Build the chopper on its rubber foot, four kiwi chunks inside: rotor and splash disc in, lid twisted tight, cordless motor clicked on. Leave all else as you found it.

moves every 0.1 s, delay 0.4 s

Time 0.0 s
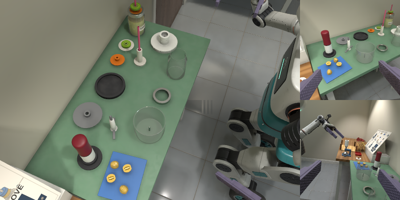C559 R573653434457512410410501543128e635712494 L526662279444550567573491568128e617679246

hold
R500498500 L500498500
R500494500e500494500 L500494500e500494500
R500489500e501488500 L500489500e501488500
R500483500e501483500 L500483500e501482500
R500479500e499479500 L500478500e499479500
R500474500e498475501 L500474500e497477500
R500474500e498475501 L500475500e498477500
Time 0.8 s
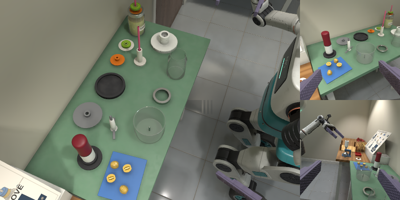C559 R573650434457512410410501543128e635709494 L526659279444550567573491568128e617677246

R500478500e500478500 L500478500e500478500
R500479500e500479500 L500478500e500478500
R500480500e500480500 L500480500e501480500
R500480500e500480500 L500480500e500480500
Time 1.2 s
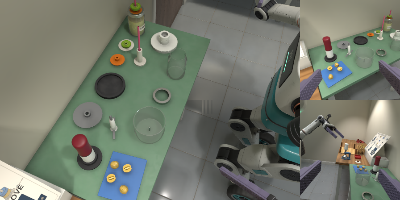C559 R573639434457513410410501543128e634699494 L526649279444550567573491568128e616667246

R500479500e500480500 L500479500e500480500
R500480500e501480500 L500480500e500480500
R500481500e501481500 L500481500e501480500
R500481500e500481500 L500480500e500480500
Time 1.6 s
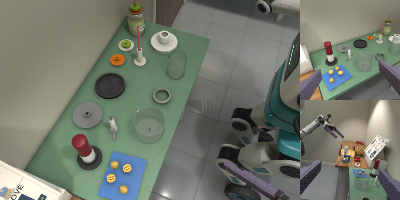C559 R573630434457513410410501543128e634690494 L526639279444550567573491568128e617658246

R500480500e500480500 L500480500e500481500
R500479500e500480500 L500480500e500480500
R500480500e500480500 L500480500e500480500
R500481500e500481500 L500480500e500481500
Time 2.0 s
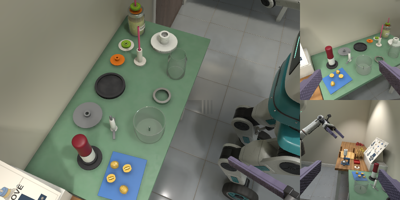C559 R573621434457513410410501543128e634681494 L526630279444550567573491568128e617649246

R500481500e500481500 L500481500e500481500
R500483500e501482499 L500483500e501482500
R500487500e503485498 L500487500e504483501
R500493500e503492498 L500493500e503490501
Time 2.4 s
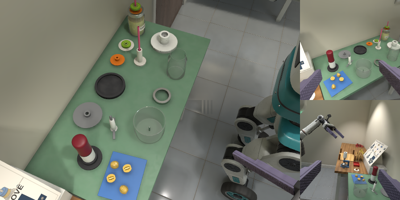C559 R573612434457513410410501543128e634672494 L526622279444550567573491568128e616640246

hold
hold
R500499500
hold
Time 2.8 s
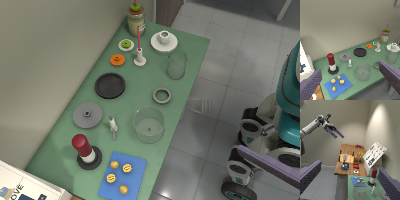C559 R573607434457512410410500543128e635666494 L526616279444549567573491568128e617633246

hold
B503500496
B514500483
B528499465
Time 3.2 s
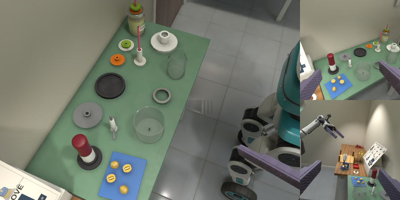C559 R573607434457512410410501543128e635666494 L526616279444550567573491568128e617634246

R497501503 L496500504 B538498452
B540498450
B534499458
B521500474
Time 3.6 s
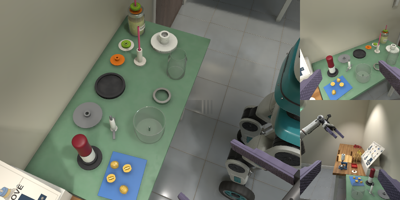C559 R572606440453513413412500548128e636666497 L517616287447549570576491564128e606634250

L502500497
R502499497 L503499496
hold
hold
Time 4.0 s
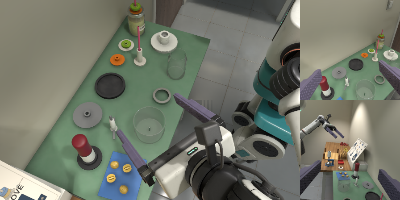C559 R567607457442512419419501558128e639666504 L493616313457550575584491554128e578633263

hold
hold
hold
L500510506498497497500
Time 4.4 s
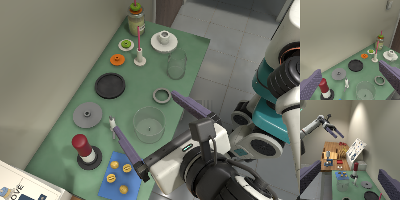C559 R568607456442513419419501558128e639666504 L494616312457550575584491554128e579633263

L500522513495493494500
L501530519493490491500
L502535522492488490500
L502538523492487489500
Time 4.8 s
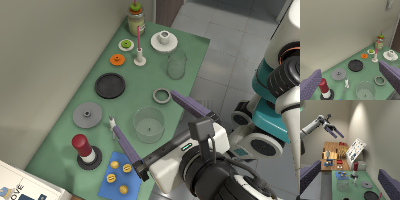C559 R568607456442513419419501558128e639666504 L494618313456551574583490555128e579633263

L502539522492487489500e506488499
L502539522492488489500
L502539522492488489500
L503539522491487489500
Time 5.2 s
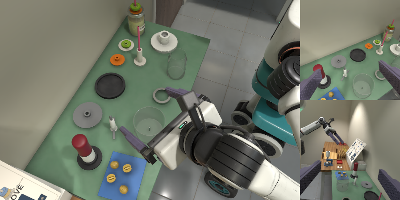C559 R568607456442513419419501558128e639666504 L495632322453566559570486570128e586629263

L504539522491487489500
L504539522492487489500e468483504
L503538521492487489500
L503539521492487489500
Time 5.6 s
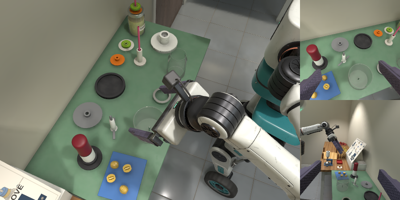C559 R568607456442513419419501558128e639666504 L495650332456580541552486584128e583621263

L504539520492487489500
L504539519492488489500
L504538517492488490500
L503533512493489492500
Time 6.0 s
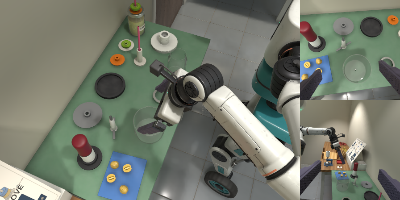C559 R568607456442513419419501558128e639666504 L497667341464591522532490594128e565615266

L503525508495492493500
L502514503497496496500
hold
hold
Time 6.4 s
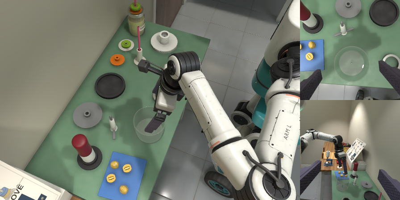C559 R568607456442513419419501558128e639666504 L499683348476597505514498599128e543622275

hold
L498510501
L495523501
L494532501501500500500
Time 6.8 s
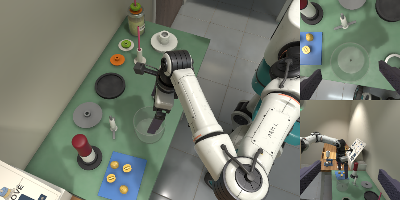C559 R568607456442513419419501558128e639666504 L499687349480598502510500599128e539624277

L493535501
L493534501
L493531501
L495524501
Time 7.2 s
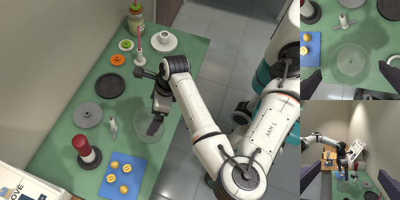C559 R568607456442513419419501558128e639666504 L497696349480598502511500599128e538625278

L497516501
L498508500
hold
hold
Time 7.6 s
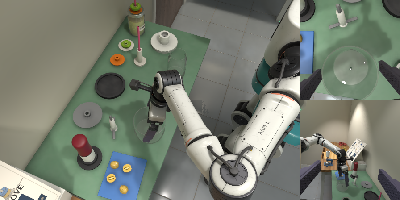C559 R568607456442513419419501558128e639666504 L495709350480598503511500599128e536628280

hold
L500499501500500500460
L500499500500500500460
L500500500500500500460
hold
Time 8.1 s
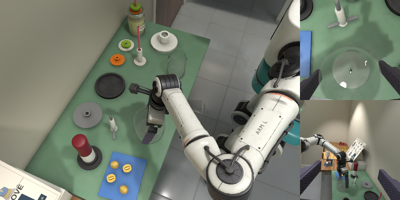C559 R568607456442513419419501558128e639666504 L494711350479598503511500599128e535629280

hold
L500500500500500500460
L500499500500500500490
L499491501500500500490
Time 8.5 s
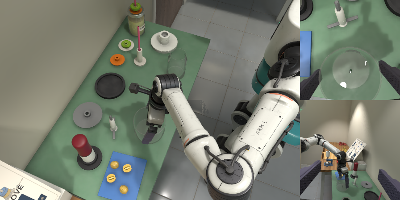C559 R568607456442513419419501558128e639666504 L494711350479598503511500599116e535629280

L497481505500501500490
L488478515500503500500
L479480527500504500500
L472484534500505500500
L470488538500505501500e471521535
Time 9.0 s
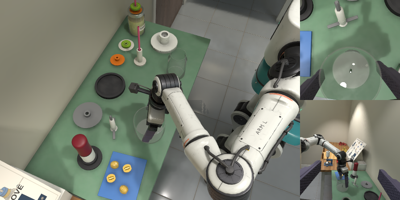C559 R568607456442513419419501558128e639666504 L494708350479598503511500599116e535629280

L470491539500505501500
L469492539500505501500
L469495539501505501500
L469497539501505501500
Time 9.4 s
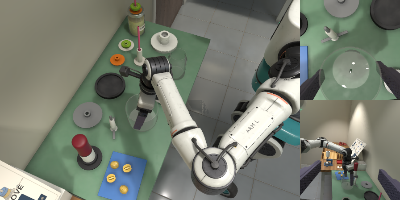C559 R568607456442513419419501558128e639666504 L484701362480598504517499598116e524638292

L469499539500505501500
L468500539500505501500
L469504538501505501500
L472507534501505502500
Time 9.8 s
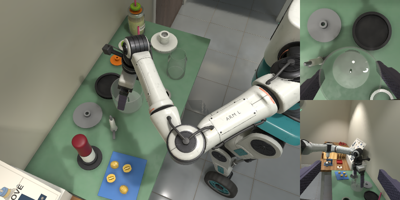C559 R568607456442513419419501558128e639666504 L471698379481598505525499597116e514644311

L479511526500504502500
L486513517500503501500
L492509508
hold
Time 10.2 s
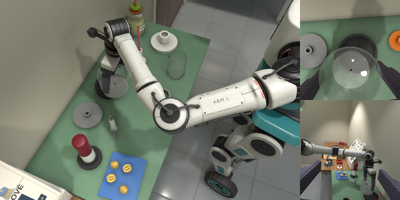C559 R568607456442513419419501558128e639666504 L458699396482598507532499595116e509645331

hold
hold
L500500500
hold
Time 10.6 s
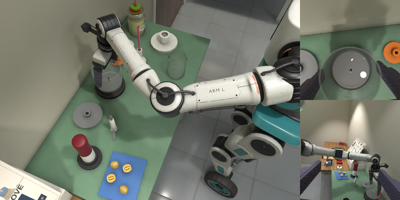C559 R568607456442513419419501558128e639666504 L452703402481598507536500593116e509646337

L501501500
L502503499
L502504498
L501505499
L500505500
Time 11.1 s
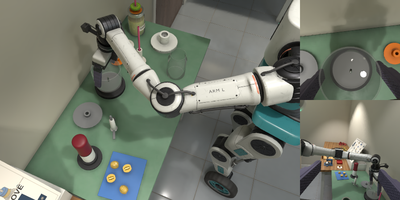C559 R568607456442513419419501558128e639666504 L452703402481598508536500593116e509646336

L500505500
L500505500
L500505500
L501505500
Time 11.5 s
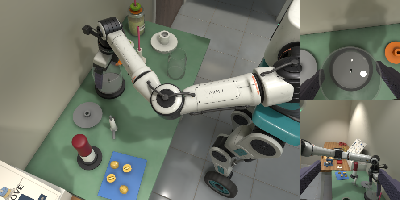C559 R568607456442513419419501558128e639666504 L453706402481598508536500593116e509647336

L501505500
L500506500
L500506500
L500504500
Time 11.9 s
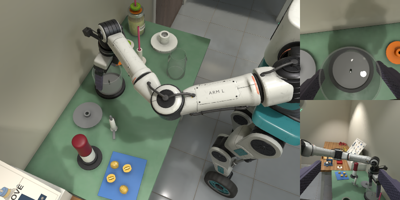C559 R568607456442513419419501558128e639666504 L453708402481598508536500593116e509648336

hold
hold
L505503497
L510503493
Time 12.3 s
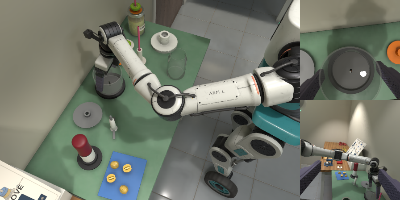C559 R568607456442512419419500558128e639666504 L453710402481598508536500593116e509649336

L516504489500501500500
L519504487
L517505489
L514505491
L509505493
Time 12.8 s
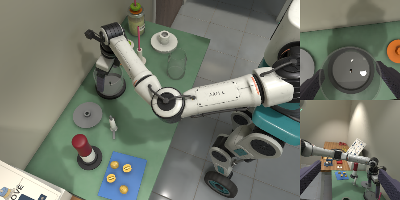C559 R568607456442512419419501558128e639666504 L455710401480598508536499593116e510649331

L505505496
hold
hold
L500500500500500500500
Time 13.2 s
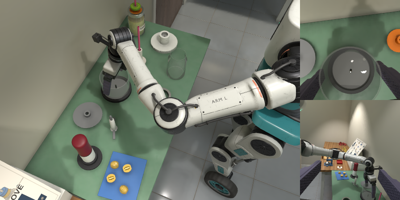C559 R568607456442512419419501558128e639666504 L461709397479597509536499593116e511650325

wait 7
L500500500500500500515
hold
hold
hold
hold
hold
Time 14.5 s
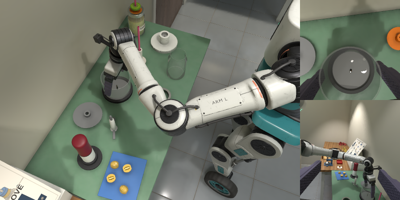C559 R568607456442513419419501558128e639666504 L461709397480597509536499593116e511650325

L501498499
L504490497499500499500
L506480496
L507470495500499500500
L508465489500497500500
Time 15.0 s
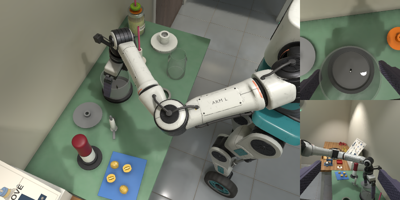C559 R568607456442513419419501558128e639666504 L461709397480597509536499593128e511650325

L507468476500495501500
L506475464500493502500
L504482457500492503500
L503486454500492502500
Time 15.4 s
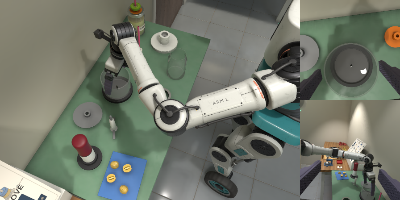C559 R568607456442512419419501558128e639666504 L464699395480598508535500594128e511645322

L504491453500493502500
L503495452500493502500
L503499453500492502500
L503504457500492502500
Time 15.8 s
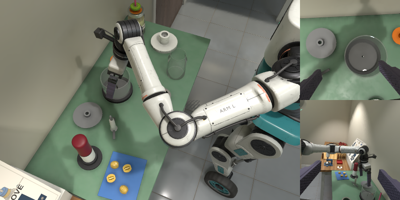C559 R568607456442512419419501558128e639666504 L466689379475597506525500597128e515641306

L502511468500494502500
L501514480500496501500
L500509491
hold
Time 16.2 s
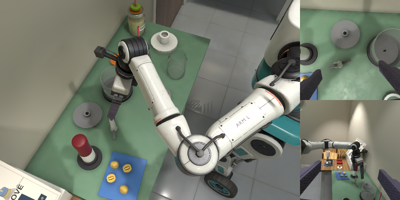C559 R568607456442512419419501558128e639666504 L468687358471596503514501599128e526635290

hold
L497510502500500501460
L492520504500500501460
L489527504500500501460
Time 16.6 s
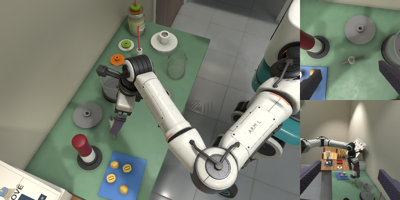C559 R568607456442512419419501558128e639666504 L468691350469595502509500600128e529633286

L488530503500500501460
L490530502500500501460
L492526501500500500465
L493520500
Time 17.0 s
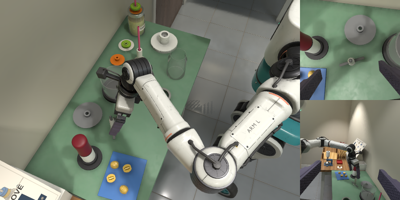C559 R568607456442513419419501558128e639666504 L466697352468595502509501600109e528635287

L495514500
L497507500
hold
hold
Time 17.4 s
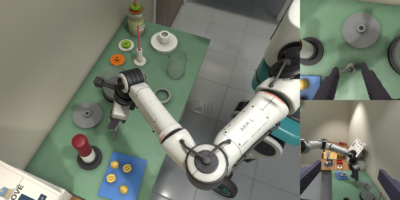C559 R568607456442513419419501558128e639666504 L462709352468595502509501600045e526639290

L501500500
L501500500500500500460
L500500500500500500460
L500500500500500500460
L500500500500500500460
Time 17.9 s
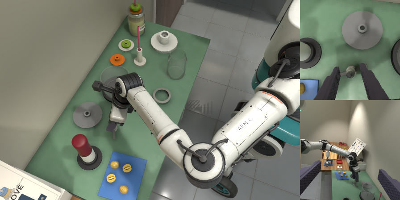C559 R568607456442513419419501558128e639666504 L460712352468595502509501600045e526639290

L500500500500500500480
hold
L500498500
L500489500
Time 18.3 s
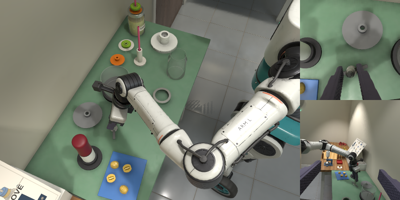C559 R568607456442513419419501558128e639666504 L461712352468595502509501600018e526639290

L500477501500501500500
L500465504500502500500
L500456507500503500500
L500453514500504500500
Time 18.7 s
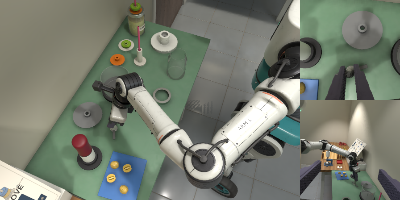C559 R568607456442513419419501558128e639666504 L461710352468595502509501600018e526639290

L501454522500504500500
L501462533500504500500e481501526
L500472542500504500500e478501533
L500485548500504500500e478506539
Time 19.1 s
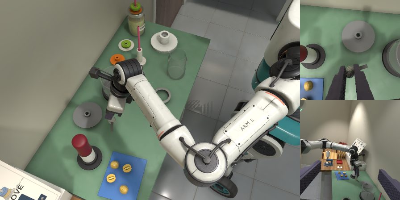C559 R568607456442512419419501558128e639666504 L461692356468595504513500599018e524637291

L501496551500504500500e480508542
L501505551500504500500
L501510548500504501500
L501512539500503501500
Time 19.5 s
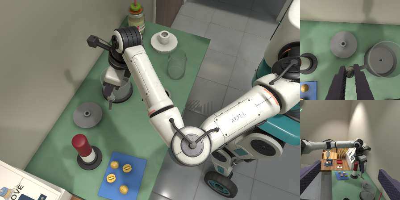C559 R568607456442513419419501558128e639666504 L461680373469595506519500598018e516638305

L501511528501502501500
L500506515
L500502504500501500500
hold
